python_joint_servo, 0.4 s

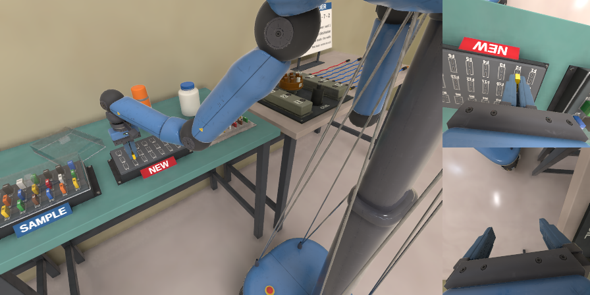R joints 69 3 110 0 -114 7, 212 -554 48, 0 0 -100, 97 24 0, 94. L joints 30 33 74 0 -108 -30, 550 486 88, 0 0 -100, 0 100 0, 8. Torso joints 830. Base. Camera -234 568 614, 68 -42 -60, -56 -82 -6
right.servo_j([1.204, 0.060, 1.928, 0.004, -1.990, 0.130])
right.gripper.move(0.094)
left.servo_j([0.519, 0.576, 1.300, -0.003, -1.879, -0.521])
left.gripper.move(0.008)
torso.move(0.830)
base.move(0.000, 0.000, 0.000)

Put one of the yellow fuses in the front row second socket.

left.servo_j([0.526, 0.581, 1.278, -0.005, -1.859, -0.528])
left.gripper.move(0.000)
